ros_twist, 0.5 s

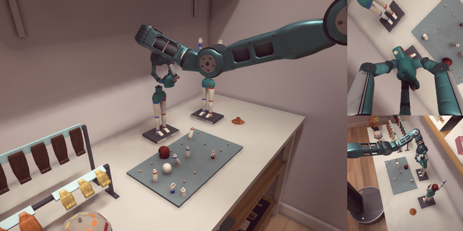R 685 -44 288, 7 -33 -94, -29 89 -34, 36, tips 0 -25 151, 24 14 151, -23 13 151. Base. Camera -10 674 596, 61 -66 -44, -74 -67 -2

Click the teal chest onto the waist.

twist: {linear: {x: 0.085, y: 0.031, z: 0.027}, angular: {x: 0.02, y: -0.05, z: 0.30}}
gripper: {position: 0.021}
thumb: {thumb_x: 0.000, thumb_y: 0.000, thumb_z: 0.000}
index: {index_x: 0.000, index_y: 0.000, index_z: 0.000}
middle: {middle_x: 0.000, middle_y: 0.002, middle_z: 0.000}
cmd_vel: {linear: {x: 0.000, y: 0.000}, angular: {z: 0.000}}
